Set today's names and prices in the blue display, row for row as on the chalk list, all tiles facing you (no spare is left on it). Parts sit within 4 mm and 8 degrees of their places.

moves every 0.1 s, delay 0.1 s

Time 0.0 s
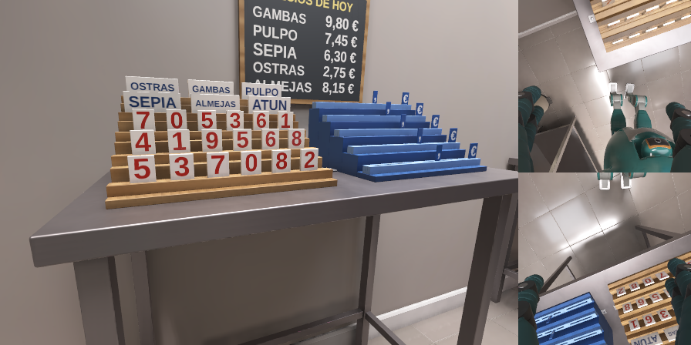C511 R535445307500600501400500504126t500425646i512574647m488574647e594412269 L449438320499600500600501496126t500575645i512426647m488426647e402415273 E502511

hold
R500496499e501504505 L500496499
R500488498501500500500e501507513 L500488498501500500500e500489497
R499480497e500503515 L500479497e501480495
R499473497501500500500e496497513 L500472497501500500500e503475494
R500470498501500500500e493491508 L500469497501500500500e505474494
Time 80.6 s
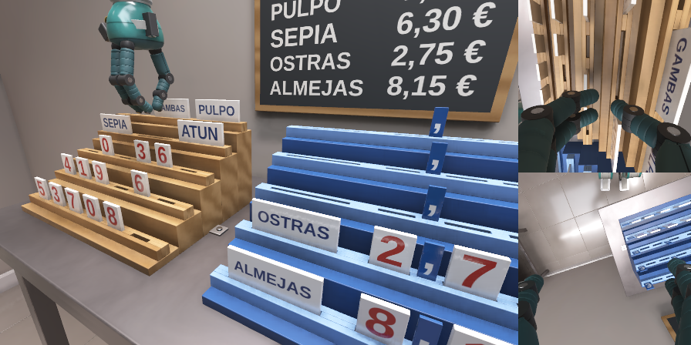C519 R578451261500600501430500571126t500425646i512574647m488574647e592428196 L447507369502600505549495587012t500515645i512486647m488486646e393448313 E545519

L457495533502500500500
L457495533502500500500
L458495532502501499500
L465496527
L475498519
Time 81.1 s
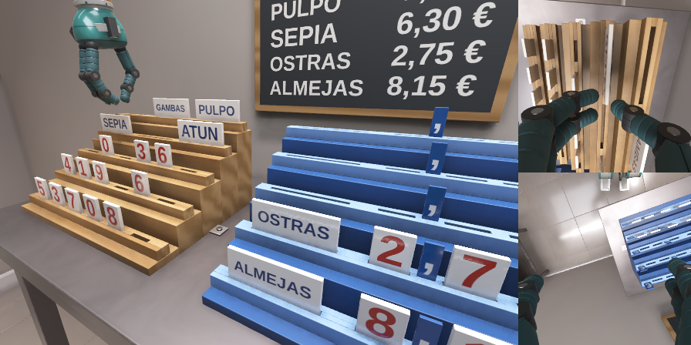C519 R578451261500600501430500571126t500425646i512574647m488574647e592428196 L424504387504600507550492586012t500515645i512486647m488486646e393449313 E545519

L488499510501500501500
hold
hold
L500500500
hold
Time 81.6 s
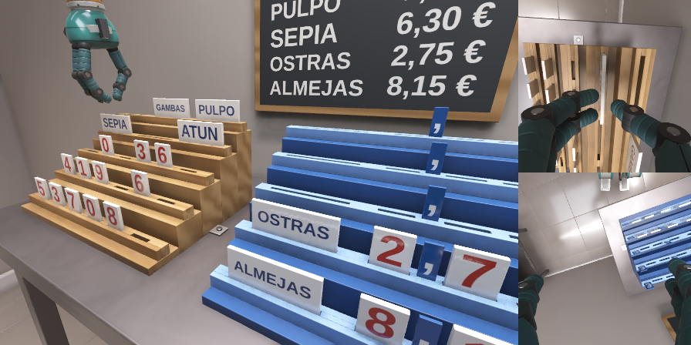C519 R578451261500600501430500571126t500425646i512574647m488574647e592428196 L422504388503600508550492586012t500515645i512486647m488486646e394449314 E545519

hold
L500500500
hold
hold
L500515500
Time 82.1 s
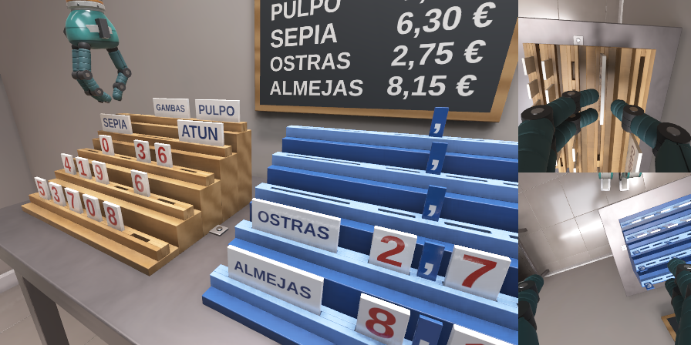C519 R578451261500600501430500571126t500425646i512574647m488574647e592428196 L422504388503600508550492586012t500515645i512486647m488486646e394449314 E545519

L500529500
L500530500
L500523500t500496500i500504500m500504500
L500513500t500495500i500505500m500505500
L500506500t500495500i500505500
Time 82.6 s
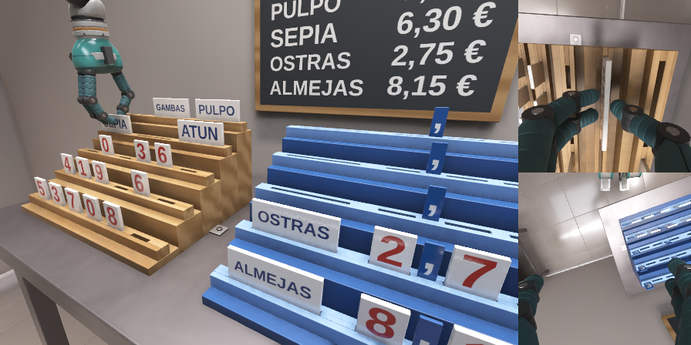C519 R578451261500600500430500571126t500425646i512574647m488574647e592428196 L421516388503600508550492586007t500513646i512488647m488488647e394450314 E545519

Lt500495500i500505500m500505500
L500498500t500495500i500505500m500505500
L500489500497499501500t500499500i500501500m500501500
L500478500495499502500t500488494i500509496m500509496
L501468500t500477486i500518490m500517490
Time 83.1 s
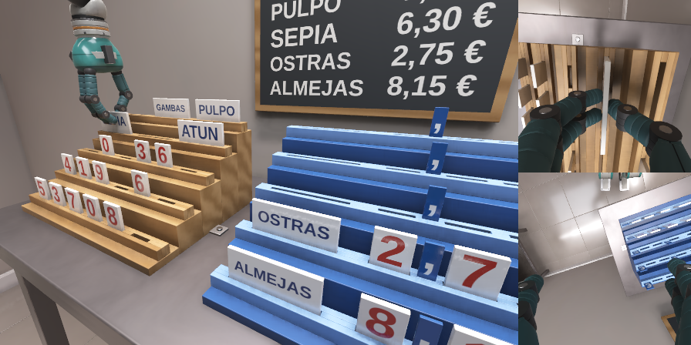C519 R578451261500600500430500571126t500425646i512574647m488574647e592427196 L422510388501600503550496587000t500509646i512491647m488491647e396449315 E545519

L504462498499501501500t500469479i500525486m500524486
L518469487t500471481
L533480476499500502500
L542493471499499503500m500524487
L546501469
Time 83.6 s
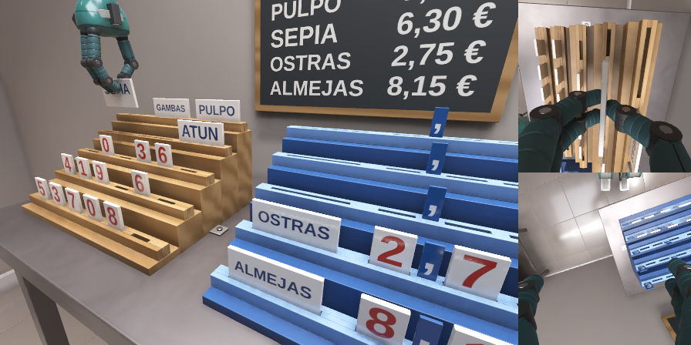C519 R578451261500600500430500571126t500425646i512574647m488574647e592428196 L434499380499600503550498587000t500508645i512492646m488492646e396447315 E545519

L546505468499500502500
L546505468499500502500
L546505468499500502500
L546505468499500502500e517494509
L546505468499500502500e521492511
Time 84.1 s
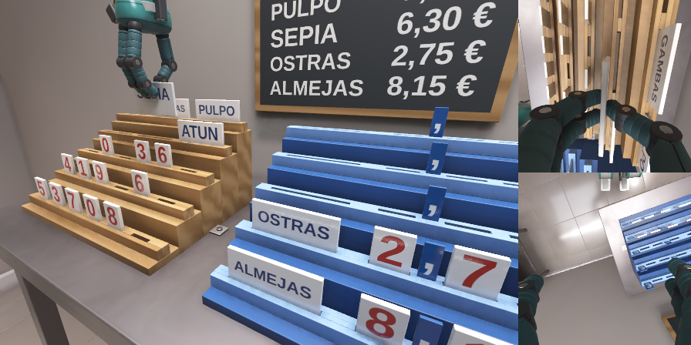C519 R578451261500600500430500571126t500425646i512574647m488574647e592428196 L459502362494600502550501587000t500508645i512492646m488492646e401446318 E545519

L546504468499500501500e524492512
L545505468498500501500e528493513
L546504469499500502500e532492513
L546505469499500502500e536492513
L546505468499500501500e540493512
